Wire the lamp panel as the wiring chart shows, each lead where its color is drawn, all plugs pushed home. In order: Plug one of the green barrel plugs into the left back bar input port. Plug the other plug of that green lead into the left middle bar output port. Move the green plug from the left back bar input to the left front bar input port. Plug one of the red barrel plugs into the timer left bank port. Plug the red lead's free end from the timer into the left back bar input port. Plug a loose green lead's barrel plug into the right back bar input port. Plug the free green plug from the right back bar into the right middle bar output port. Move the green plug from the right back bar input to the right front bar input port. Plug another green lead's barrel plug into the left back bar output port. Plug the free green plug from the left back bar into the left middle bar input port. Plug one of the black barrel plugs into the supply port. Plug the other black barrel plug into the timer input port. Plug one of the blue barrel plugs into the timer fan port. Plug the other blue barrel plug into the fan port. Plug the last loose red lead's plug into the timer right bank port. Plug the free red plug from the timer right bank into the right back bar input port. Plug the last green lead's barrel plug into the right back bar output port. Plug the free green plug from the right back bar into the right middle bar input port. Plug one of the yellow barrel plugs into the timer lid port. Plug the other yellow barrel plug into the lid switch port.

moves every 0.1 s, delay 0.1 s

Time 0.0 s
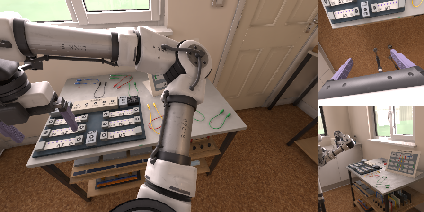C543 R430571304500600500596500528110e514538328

hold
R500497500
R500491500e500491500
R500482500e500482500
R500475499e500476500
R500473500e499476499
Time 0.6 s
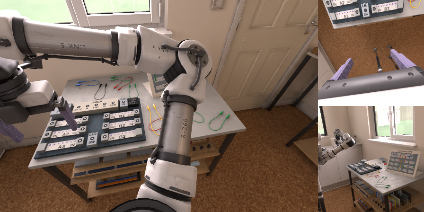C543 R430570304500600500596500528110e514539328

R500476500e499478499
R500480500e500480500
R500482500e500480501
R500486500e501482501
Re501490501
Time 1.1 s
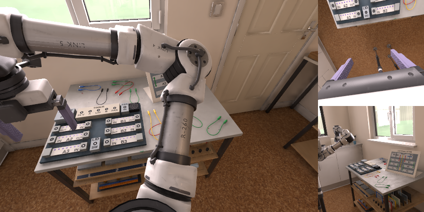C543 R430570304500600500596500528110e514539328

hold
hold
hold
hold
R491500502
R482501503
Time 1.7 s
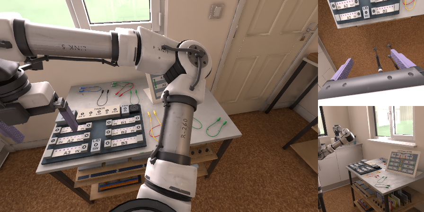C543 R430571304500600500596500528110e514538328

R470502505
R461502507
R450502508
R441503510
R436504510
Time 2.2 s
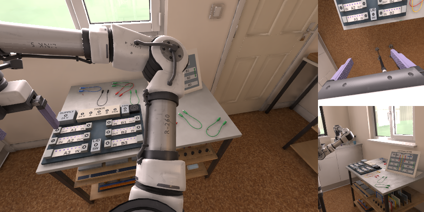C543 R413572307500600499596500528110e498536329

R435504511
R436504511
R436504511
R436504511
R437504510501500500500
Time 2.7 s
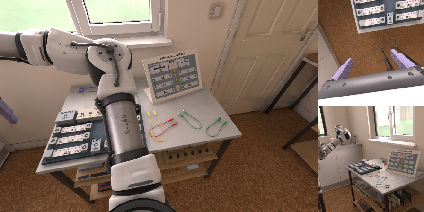C543 R381574312500600499596500528110e468537326

R444503509
R453503508
R465502507
R475502504
R486501502
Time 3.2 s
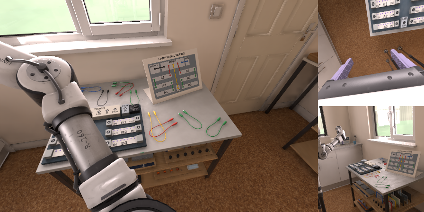C543 R356575316501600500596499528110e441541313

R495500501
hold
hold
hold
B503503499
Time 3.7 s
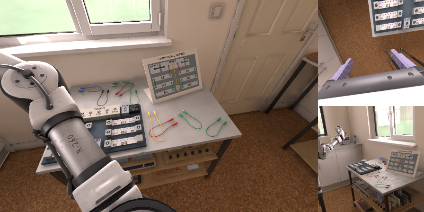C543 R351575317500600500596500528110e438542311

B508509498
B515517496
B521524495
B527530494
B531534493
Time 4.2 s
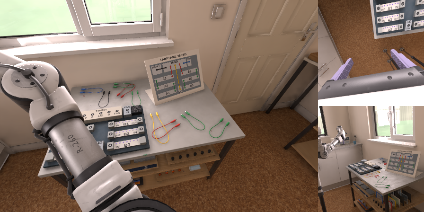C543 R351575317500600500596500528110e438542311

B534538492
B536541491
B538542490
B538542490
B537541491
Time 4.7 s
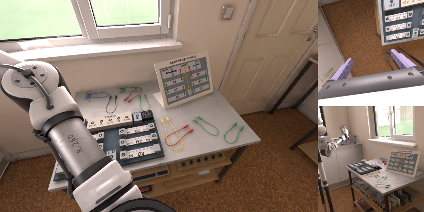C543 R351575317500600500596500528110e438542311

B535540492
B533536492
B529532493
B524526494
B518520496
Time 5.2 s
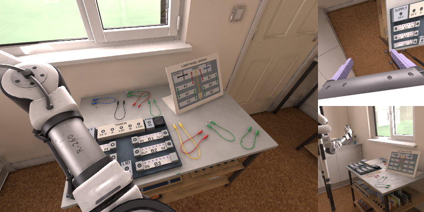C543 R351576317500600500596500528110e438542311

B511513497
B505506498
hold
hold
hold
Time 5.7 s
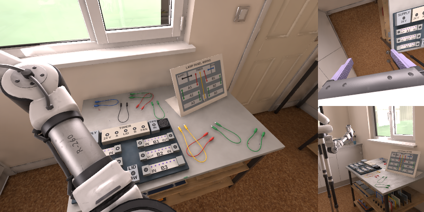C543 R351575317500600500596500528110e438542311

hold
hold
hold
R509502502499503500460
R518506504498506500460
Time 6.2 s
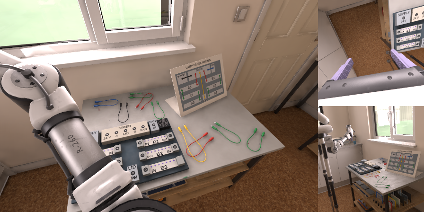C543 R351575317500600500596500528110e438542311

R530509507496509500460
R539511508495512499500
R551515510494517499460
R559518512493519499460
R564519513492521500460
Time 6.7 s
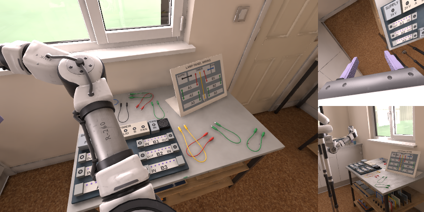C543 R371581321500600493600500506070e456543323

R563518513491521500460
R563518513491521501460
R563519513492521501467
R563519513492521502500e576511503
R562519514492521502500e574513497
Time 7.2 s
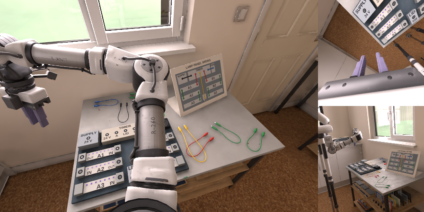C543 R403591328493598481595501470026e492549335

R562518514493520503500
R561518514493520503500
R561518514493521504500
R561518514493521504500
R561518515494520505500
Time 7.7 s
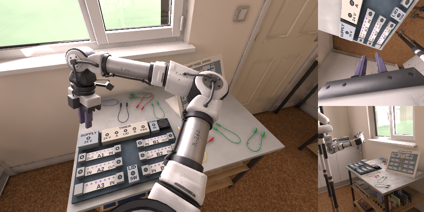C543 R434601335478594474578501437026e530558329

R560518515495520505500
R560519516495520505500
R560518516496521505500
R560518516496521506500e545520450
R561518516497520506500
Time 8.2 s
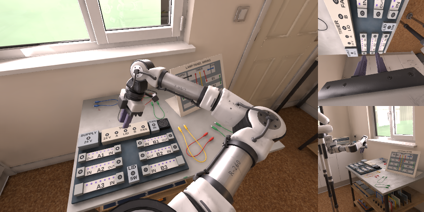C543 R465610343460589477550501413026e561571309

R561518517497520507500
R560518518497520507500
R560518518498521507500
R561518518499521507500
R561518517499521507500
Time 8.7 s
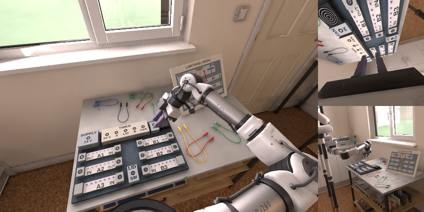C543 R497619353442581492515500401026e577582283

R561518518500520507500
R561518519501520507500
R562518519501521507500
R562518519501521506500
R562518519502521506500
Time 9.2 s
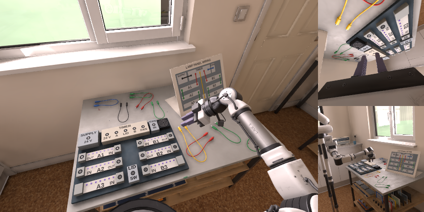C543 R529628362433573515478500402026e581594265

R563518519503521506500
R564518519503521507500
R563517520504520506500
R562517520504520506500
R557518519504518505500
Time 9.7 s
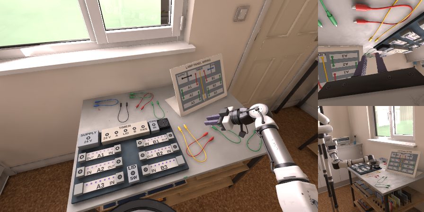C543 R561637372435563543445500416026e580603259

R550520518503515504500
R540520518503511502500
R532520517502508501500
R522519515
R513516512501502500500
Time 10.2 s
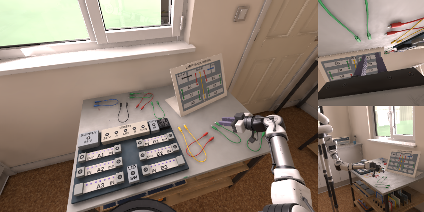C543 R584647381443557558428500430026e577608264

R507512509
R505509506
R503504504
hold
hold
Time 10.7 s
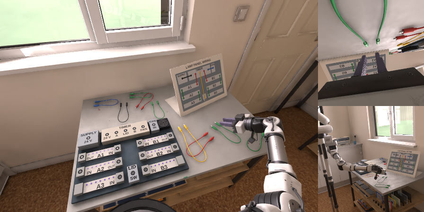C543 R587652384443557559428500431026e575610271

hold
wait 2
R500501500
R501503501500499500500
R501505501
R501506501
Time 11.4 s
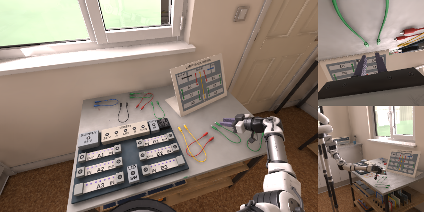C543 R587653385443557559428500430026e575609272

R500506501499499500500
R500505501
R501505501
R502506501
R501505502500499499500
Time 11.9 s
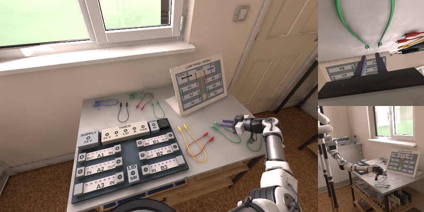C543 R587656385442558558429500430026e574610274

R500505502
R499504502500499500500
R499504503
R499503504
R498503504
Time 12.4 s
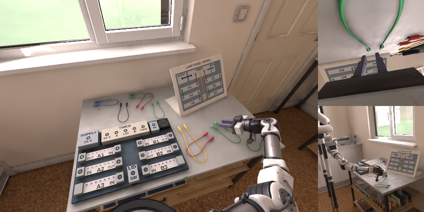C543 R587658386442558557430500429026e573610277

R497503504
R497503504500499500500
R498504504
R499504503
R498505502
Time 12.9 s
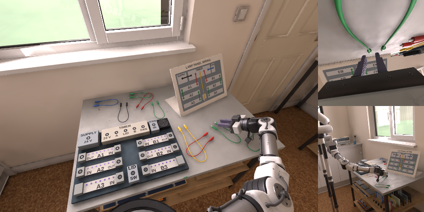C543 R586660388441558557431500428026e571610280

R498505501
R499506501
R500506500
R500506500
R500506500
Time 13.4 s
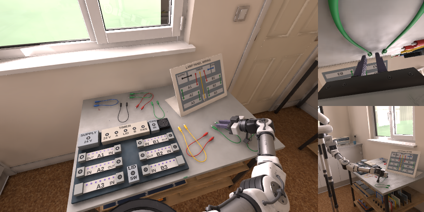C543 R586663389441558557431500428026e570611282

R500505500
R500500500
hold
hold
hold
hold
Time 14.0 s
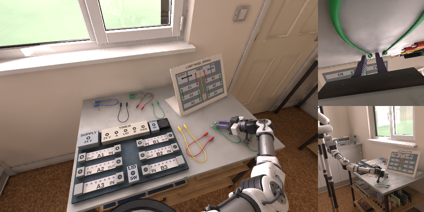C543 R586663389441558557431500428026e570611282

hold
R499500501
R498500502500500500474
hold
hold
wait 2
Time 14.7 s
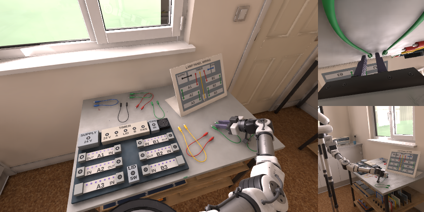C543 R585663389441558557431500428019e570611282

hold
R500499500
R500497500
R500494500499499499500
R499490499498498498500
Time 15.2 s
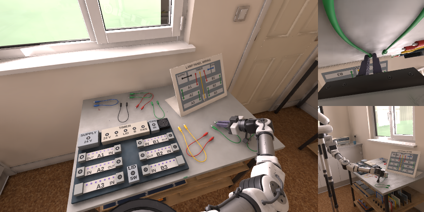C543 R585663389441558556431500428010e570611282

R498486499497497496500
R497482498495495495500
R496478498494493493500
R494474497493490491500
R494471496491489489500
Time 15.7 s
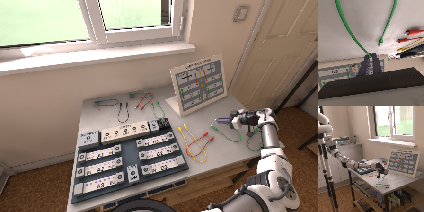C543 R583654388442567547437500422010e573605282

R493466496490487487500
R493463496490485484500
R493460496490483482500
R493460495490483480500
R492459496491482478500
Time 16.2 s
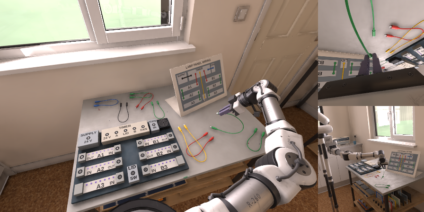C543 R580635386455587520459500409010e574587289

R493459496493482478500
R494458497494482478500
R495458498495482477500
R494457499497482477500
R494457499499482477500
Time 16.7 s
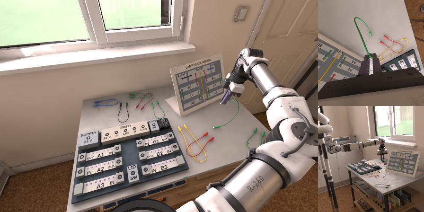C543 R577614385491600501490500400010e571565294

R495456500500482477500
R494456500501482477500
R490458502503483479500
R486461503504483480500
R481465504504485483500e496483494
